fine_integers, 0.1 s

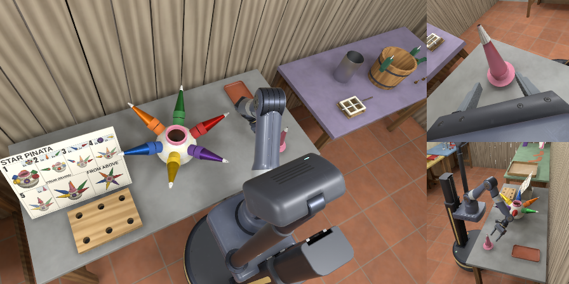R 393 -295 100, -48 -57 -66, -76 65 -1, 76. Base. Camera -103 433 1275, 41 -32 -86, -45 -89 12
39322,-29505,9966,9714,-21282,4474,7625,0,0,0

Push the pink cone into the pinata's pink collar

38004,-30732,8509,9730,-21334,4438,7625,10,11,-2
